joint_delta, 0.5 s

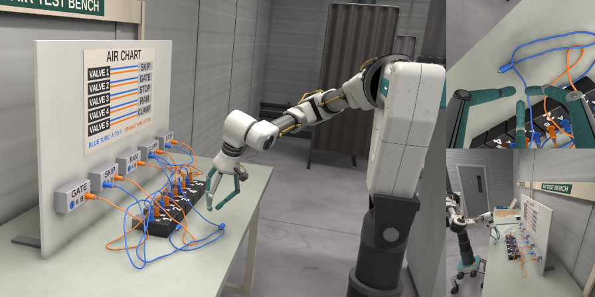R joints 49 60 -79 131 42 -89 50, 470 -271 78, 25 -17 -95, 91 38 17, 18, tips 0 -16 199, 13 8 199, -13 7 198. Torso joints 485. Base. Camera 183 948 607, 21 -94 -26, -97 -23 7

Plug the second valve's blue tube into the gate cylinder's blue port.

R458494471454434575446504t500499501i502501501m498501501 B500500500
